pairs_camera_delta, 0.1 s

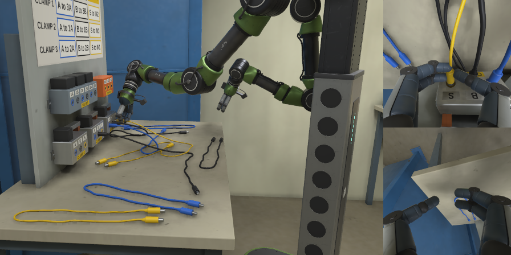R 142 -83 1647, -39 87 31, -22 24 -95, 26, tips 0 -22 129, 12 21 131, -12 21 131. L -299 -21 1465, -23 93 29, -21 24 -95, 5, tips 0 18 127, 12 -1 128, -12 -6 130. Base. Camera 405, 1 -97 -25

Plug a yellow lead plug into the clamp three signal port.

R: position x=+0 y=+0 z=+0 rotation rx=+0.0 ry=+0.0 rz=+0.0 grip=+1 thumb thumb_x=+0 thumb_y=+0 thumb_z=+0 index index_x=+0 index_y=+1 index_z=+0 middle middle_x=+0 middle_y=+1 middle_z=+0 | L: position x=-8 y=-2 z=+1 rotation rx=+0.1 ry=+0.0 rz=+0.1 grip=-4 thumb thumb_x=+0 thumb_y=-14 thumb_z=-8 index index_x=+0 index_y=+9 index_z=-5 middle middle_x=+0 middle_y=+13 middle_z=-8 | base forward=+0 left=+0 turn_left=+0.0
